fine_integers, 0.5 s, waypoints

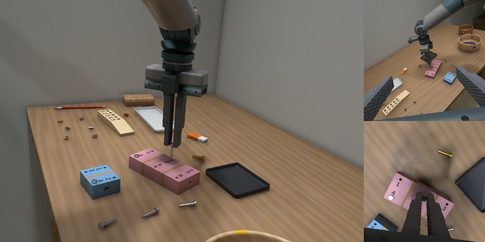R 683 -539 82, 0 0 -100, 0 -100 0, 11. L 602 -125 414, 20 -86 -47, -98 -19 -7, 128. Camera 11 -798 392, 89 32 -34, 36 -93 7
68345,-53872,8176,31369,6,12,1061,60160,-12471,41447,17194,-14830,11015,12800

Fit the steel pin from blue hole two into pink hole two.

68324,-53951,7627,31372,2,13,0,60194,-12479,41431,17185,-14827,11029,12800
